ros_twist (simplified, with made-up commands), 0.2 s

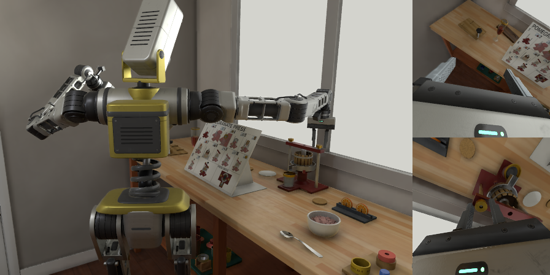R 304 -704 210, 0 0 -100, 37 93 0, 35. L 515 214 380, 63 -44 -64, -58 -82 0, 110. Base. Camera -1060 -171 551, 98 -3 -22, -3 -100 0

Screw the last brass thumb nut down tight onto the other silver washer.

right_twist: {linear: {x: 0.000, y: 0.001, z: -0.002}, angular: {x: 0.00, y: 0.00, z: 0.84}}
right_gripper: {position: 0.040}
left_twist: {linear: {x: 0.000, y: 0.000, z: 0.000}, angular: {x: 0.00, y: 0.00, z: 0.00}}
left_gripper: {position: 0.110}
cmd_vel: {linear: {x: 0.000, y: 0.000}, angular: {z: 0.00}}
